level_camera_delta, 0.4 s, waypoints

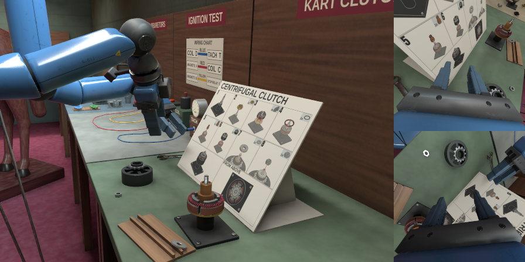R -95 191 819, 12 89 44, 6 -45 89, 62. L -57 263 1006, 62 57 -53, -65 0 -76, 39. Base. Camera 1234, 0 25 97, 100 -2 0

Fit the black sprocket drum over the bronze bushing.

R464538553521546541500 L500500500 B500500500
